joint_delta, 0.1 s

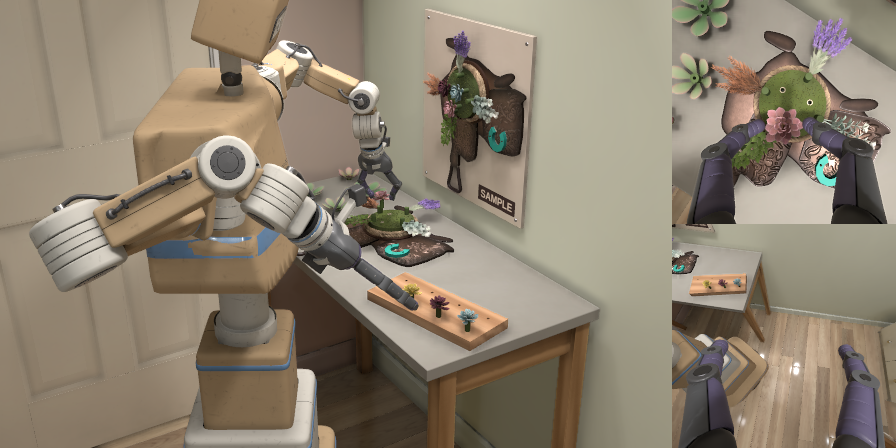R joints 79 120 -45 139 -60 36 -173, 263 -391 411, 53 42 -74, 61 -79 -1, 126, tips 0 -74 146, 0 74 147. L joints 95 87 -120 97 -58 -23 -107, 288 636 116, 15 33 -93, 91 -42 0, 44, tips 0 30 146, 0 -30 146. Torso joints 552. Base. Camera 256 -1435 983, -4 91 -42, 100 3 -3

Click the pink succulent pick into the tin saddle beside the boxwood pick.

L500499501506496497506485t500479493i500530490 B500500500
